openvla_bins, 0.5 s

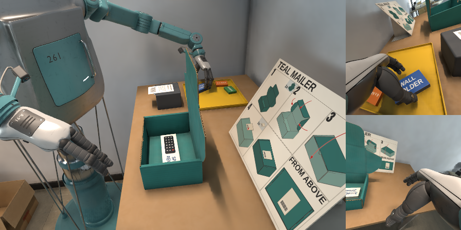R -169 81 437, 34 62 71, 85 13 -51, 96, tips 15 -12 123, 21 106 124, 4 106 125. L 137 -156 1150, -13 94 33, -59 -34 73, 71, tips 15 -4 125, 21 -90 125, 4 -90 125. Base. Camera 512, -9 -85 -52

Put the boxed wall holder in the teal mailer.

128 128 128 128 128 128 255 128 128 128 128 128 128 128 128 128 129 139 135 128 128 128 189 128 128 128 128 128 128 128 128 128 128 128 128
